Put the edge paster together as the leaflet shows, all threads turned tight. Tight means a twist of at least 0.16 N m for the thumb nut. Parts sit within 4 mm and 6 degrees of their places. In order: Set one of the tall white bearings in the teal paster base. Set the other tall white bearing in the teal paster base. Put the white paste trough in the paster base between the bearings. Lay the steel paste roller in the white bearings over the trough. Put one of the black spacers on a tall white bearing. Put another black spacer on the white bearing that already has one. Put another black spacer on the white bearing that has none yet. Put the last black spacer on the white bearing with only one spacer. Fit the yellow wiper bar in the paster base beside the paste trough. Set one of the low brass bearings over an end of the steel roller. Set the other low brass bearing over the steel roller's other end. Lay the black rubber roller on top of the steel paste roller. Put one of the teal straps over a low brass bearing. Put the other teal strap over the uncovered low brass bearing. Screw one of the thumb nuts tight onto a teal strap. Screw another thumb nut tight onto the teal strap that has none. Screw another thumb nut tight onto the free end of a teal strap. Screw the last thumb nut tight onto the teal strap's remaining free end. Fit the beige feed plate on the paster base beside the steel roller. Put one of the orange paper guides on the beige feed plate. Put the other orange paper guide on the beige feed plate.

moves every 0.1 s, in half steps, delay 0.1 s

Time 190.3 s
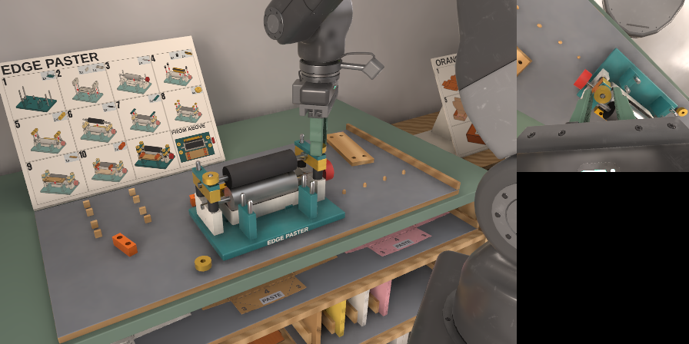C529 R523593438500600500471500404032e545465382

R502498498500390500500
R502498498500386500500
R500500498500384500500
R500500500500384500500
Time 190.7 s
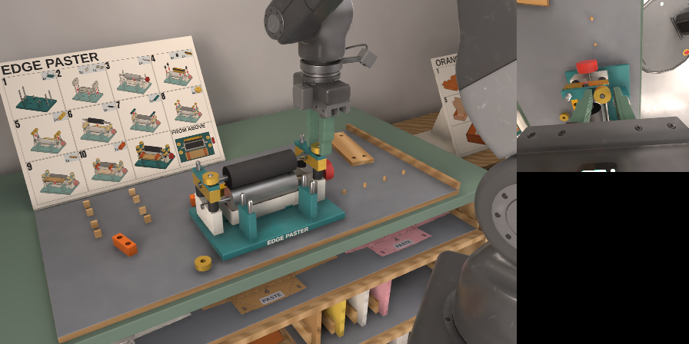C529 R523593438500600500553500415032e545465381

R500500500500384500500
R502498498500384500500
R502498498500386500500
R502498498500386500500
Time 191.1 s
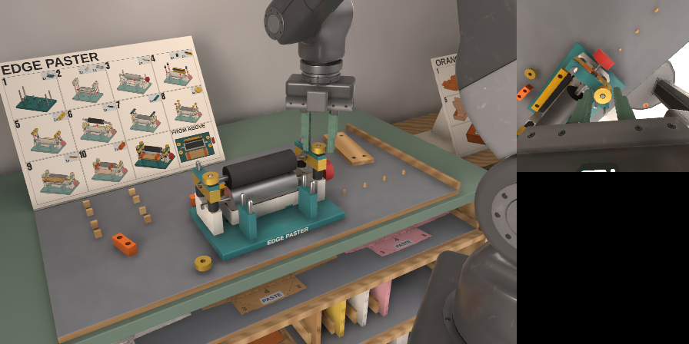C529 R523593438500600500599500485032e545465382

R500498498500384500500
R500500498500384500500
R500500498500386500500
R502498500500386500500
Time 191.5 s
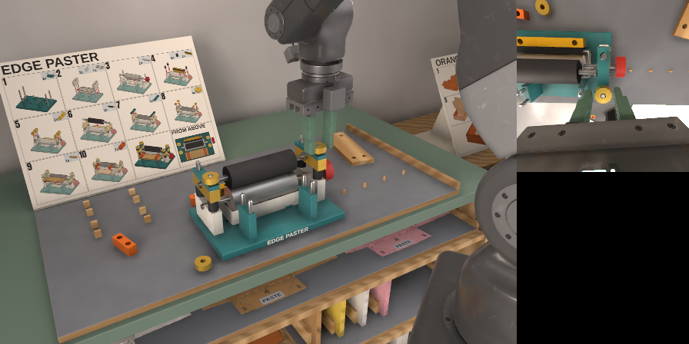C529 R523594438500600500576500565032e546465381

R502498500500384500500
R502498498500384500500
R500500498500384500500
R500500498500384500500
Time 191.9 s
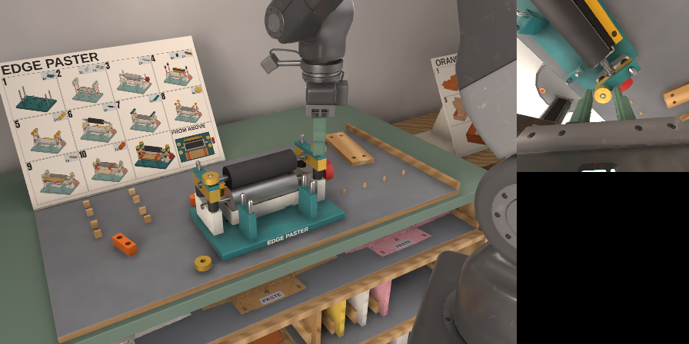C529 R523593438500600500512500599032e546465382

R500500498500386500500
R502498498502386500500
R502498498502384500500
R502498498500392500486
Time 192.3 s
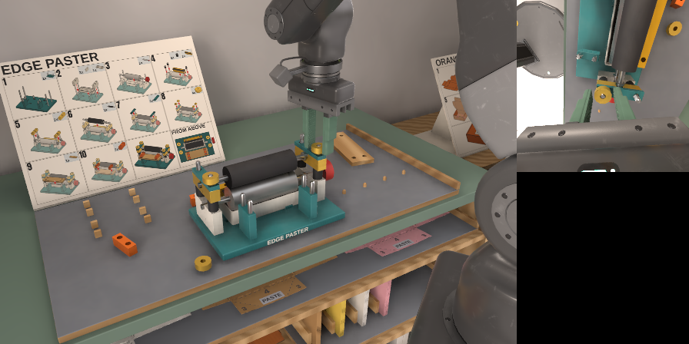C529 R523593438500600500425500566032e545465382

R500498498500432500500
hold
hold
R502500500500500500500
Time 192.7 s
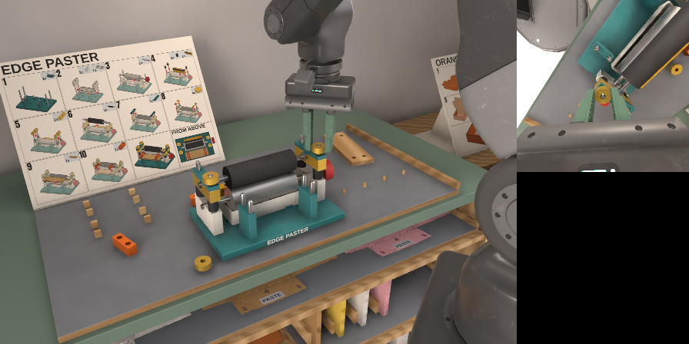C529 R523593438500600500405500531024e545465381

hold
R502500500500508500500
R502500498500546500500
R502500498500586500500
R502500498500608500500
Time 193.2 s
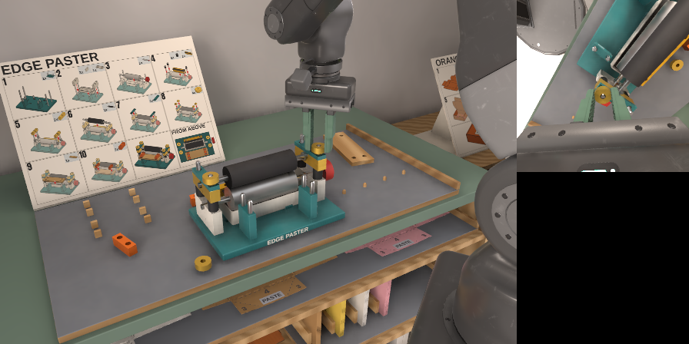C529 R523593438500600500407500537024e545465381

R502500498500612500500
R502500498500610500500
R502500498500610502500
R502500498500612502500
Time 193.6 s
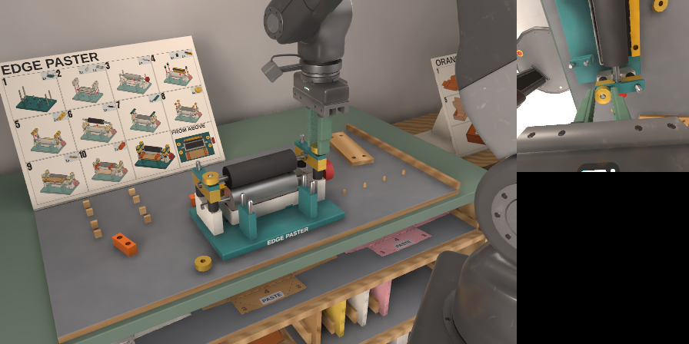C529 R523593438500600500469500595024e545465382

R502500498500612500500
R502500498500610500500
R502500498500610500500
R502500498500612500500
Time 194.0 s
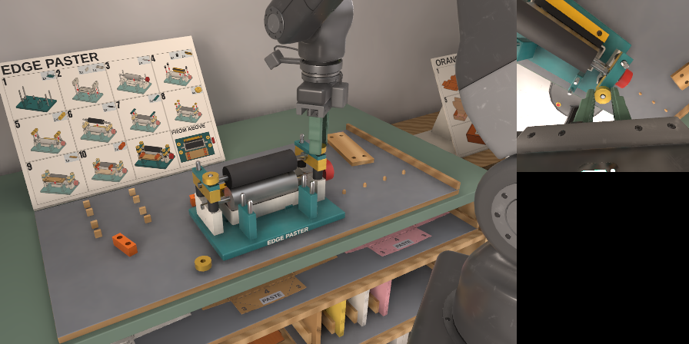C529 R523593439500600500549500587024e546465381

R502500498500612500500
R502500498498610500500
R501500496500610500500
R501500496500612500500
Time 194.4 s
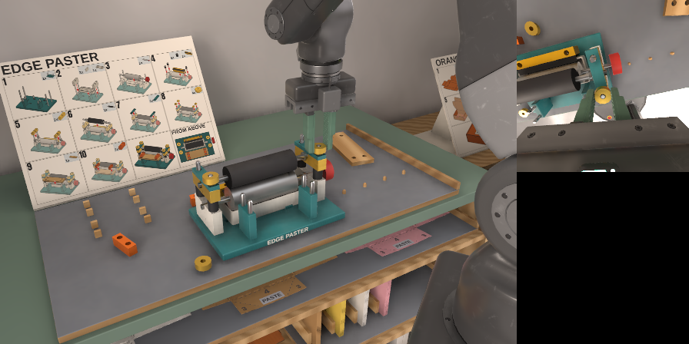C529 R523593439500600500597500523024e545465382

R501500496500612500500
R501500496500612500500
R501500496500610502500
R499500496500610502500
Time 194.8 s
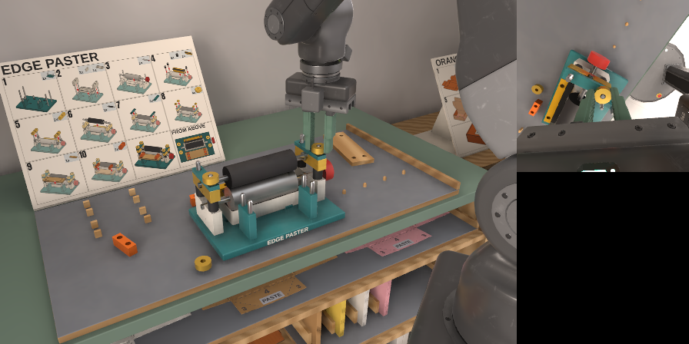C529 R523594439500600500583500444024e545465382

R499500496500612500500
R500500498500612500500
R500500498500608502500
R500500498500592502500
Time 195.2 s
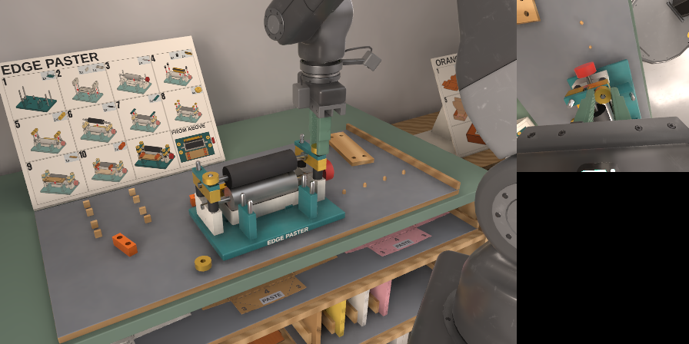C529 R523594439501600500515500401024e545465382

R500500498500572500500
R500500498500542500500
R500500498500516500504
hold
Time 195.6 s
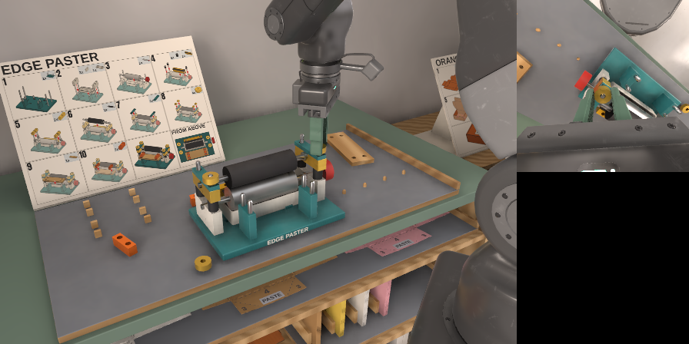C529 R523594439500600500464500407025e545465382

hold
hold
hold
R502500498500502500510
R502500498500502500508
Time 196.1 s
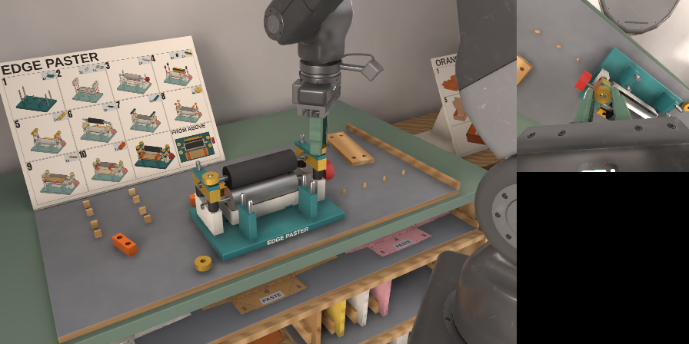C529 R523594438500600500463500407034e545465382

hold
hold
hold
hold
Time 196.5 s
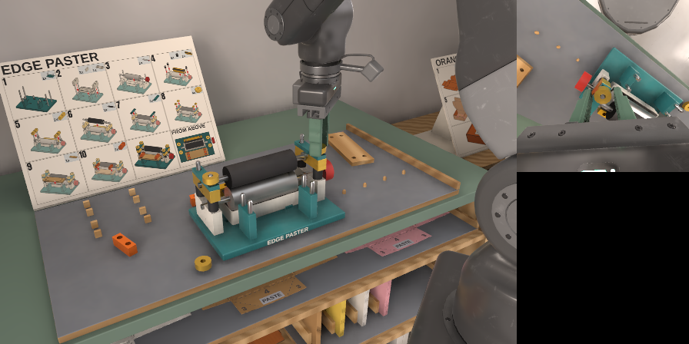C529 R523594438500600500462500407033e545465382

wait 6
R500484498500496500500
R495466495500488500500
R482456482500458500500
R468456468500426500503
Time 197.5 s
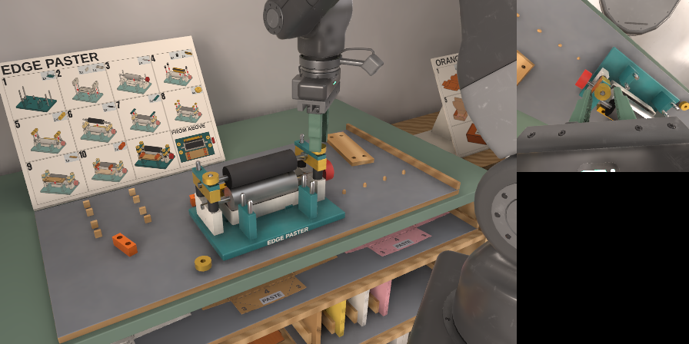C529 R523592439500600500465500406033e547464380

R459462462500406500500
R456470460500396500500
R454476459500394500500
R454480459498394500500
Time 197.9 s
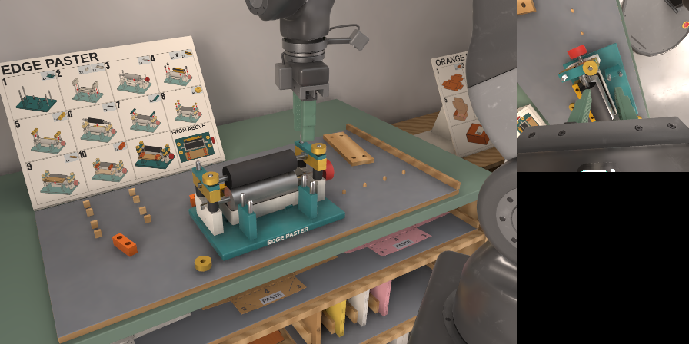C529 R516583432500600501520500402036e548462371

R454484459498394500500
R454488459500394500503
R456492458500394502500
R456496458498394500500
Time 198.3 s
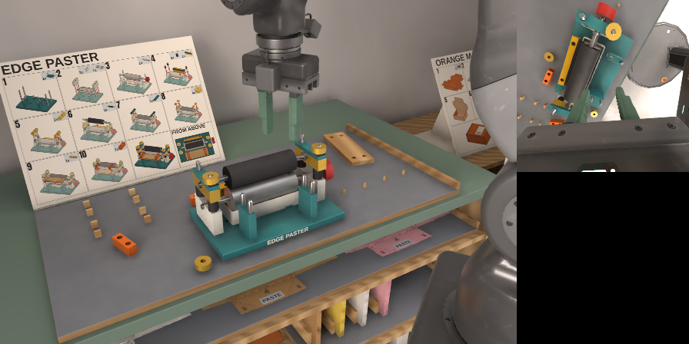C529 R504579422500600501589500454039e548461366

R456500458500394500500
R454504459500394500500
R456508458500394500500
R455512461498394500500
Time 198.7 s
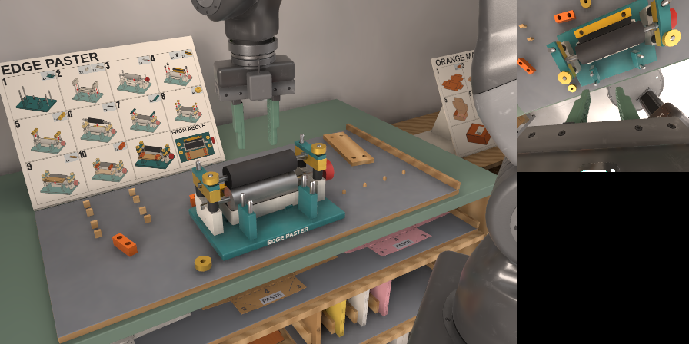C529 R495579413500600501595500531039e545461363

R455516461498394500500
R455522461500394500500
R456528458500394502500
R456538458500394500500
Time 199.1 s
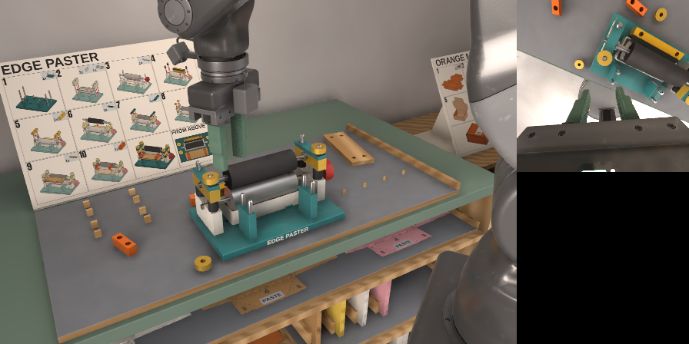C529 R484583405500600500544500590039e539462362

R456556460500396500500
R459574464500404500500
R472584473498432500500
R486580485498460502500
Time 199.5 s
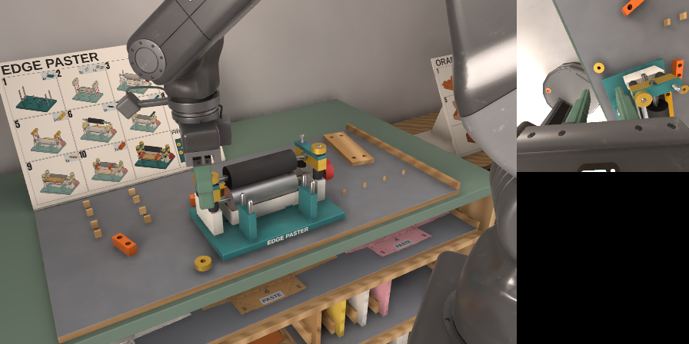C529 R475595397500600500470500595039e526467362

R497560495500482502500
R502536498
R502516500
hold
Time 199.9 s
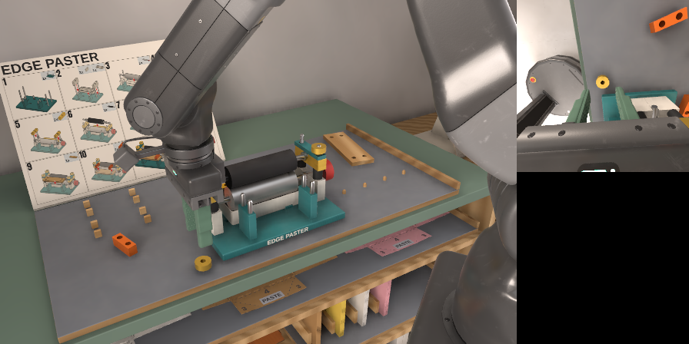C529 R473607395500600500453500588039e516473364

hold
R502498500
hold
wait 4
R502514500
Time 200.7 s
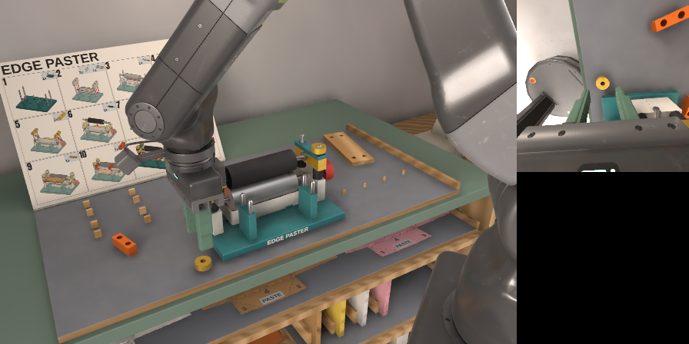C529 R473609395500600500453500588039e515474364

R502530500
R502548500
R502554500
R502544500
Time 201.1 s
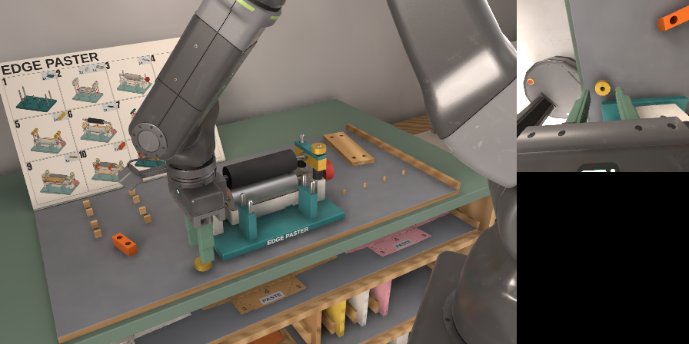C529 R473617395500600500453500588039e511477366

R502526500
hold
R504502499
R502500500500500500461
